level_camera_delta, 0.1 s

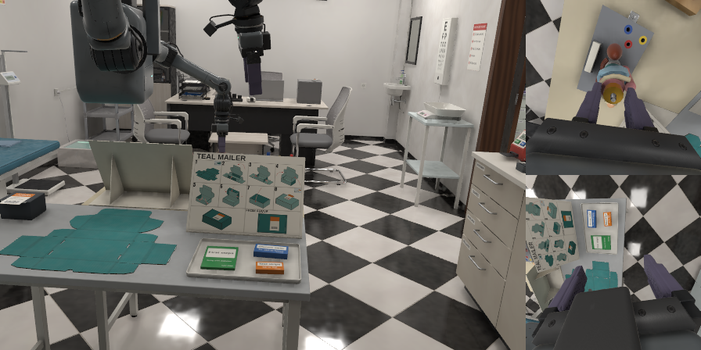R -20 100 1108, 10 97 20, 13 19 -97, 94. L -173 492 2069, 0 100 -1, 17 0 -99, 38. Base. Camera 681, 1 28 96, 100 -4 0

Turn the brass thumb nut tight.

R500500500 L501500499500445500500 B500500500
